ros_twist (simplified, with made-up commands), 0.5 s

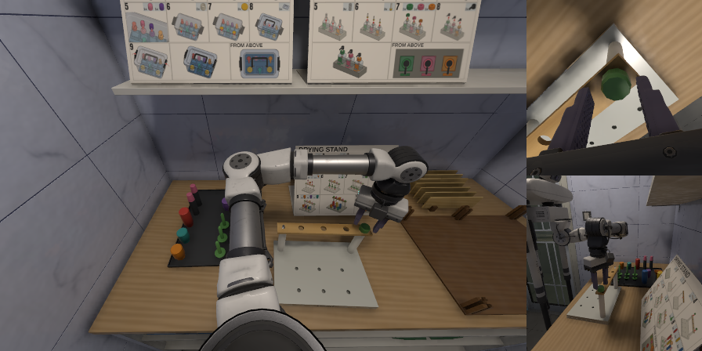R 573 -314 182, 0 0 -100, -53 -85 0, 43. Base. Camera 255 -1 645, 76 -1 -65, -1 -100 0

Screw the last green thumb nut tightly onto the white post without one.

twist: {linear: {x: -0.003, y: 0.199, z: 0.044}, angular: {x: -0.01, y: -0.01, z: 0.32}}
gripper: {position: 0.043}
cmd_vel: {linear: {x: 0.000, y: 0.000}, angular: {z: 0.000}}
